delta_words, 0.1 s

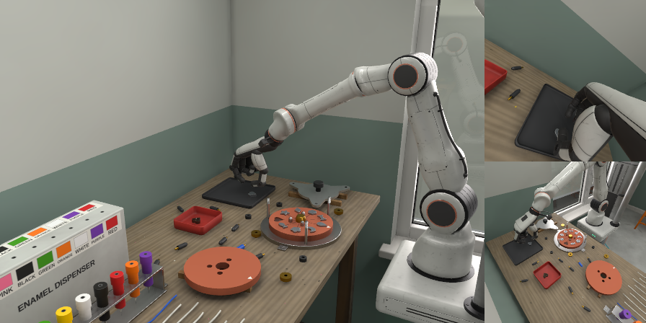R 14 602 1489, -5 100 2, -77 -5 63, 15, tips 25 41 155, 24 92 157, 9 62 105, -14 57 94, -30 55 85. Base. Camera 648, 0 33 95, 100 1 0

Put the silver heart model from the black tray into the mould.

R left 1 down 1 cw 7 close 1t500500500i500500500m500500500l500500500 B500500500
